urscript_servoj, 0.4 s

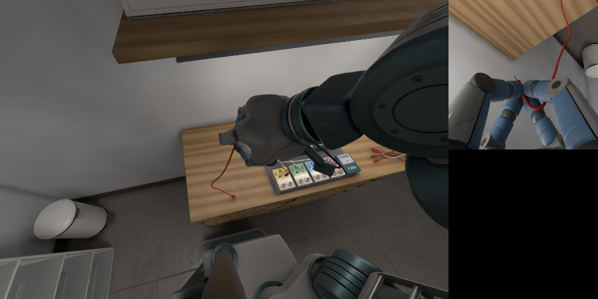R joints -25 -94 -12 83 -4 76 -60, 22 400 424, -27 47 -84, -96 -9 26, 5, tips 0 -12 155, 12 0 158, 0 12 157, -11 0 158. Torso joints 520. Base. Head 78 60. Camera -46 228 695, 10 49 -87, 98 -21 0
servoj([-0.4308, -1.6354, -0.2093, 1.4453, -0.0616, 1.3318, -1.0397])
rq_move(247)
set_thumb([0.000, -0.012, 0.155])
set_index([0.012, 0.000, 0.158])
set_middle([0.000, 0.012, 0.157])
set_ring([-0.011, 0.000, 0.158])
set_torso([0.520])
set_base([0.000, 0.000, 0.0000])
set_head([1.3625, 1.0480])

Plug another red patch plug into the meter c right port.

servoj([-0.3953, -1.6174, -0.2217, 1.5123, -0.1607, 1.2733, -0.9771])
rq_move(255)
set_thumb([0.000, 0.006, 0.144])
set_index([-0.022, 0.000, 0.133])
set_middle([0.000, -0.019, 0.134])
set_ring([0.023, 0.000, 0.133])
set_base([0.000, 0.000, -0.0001])
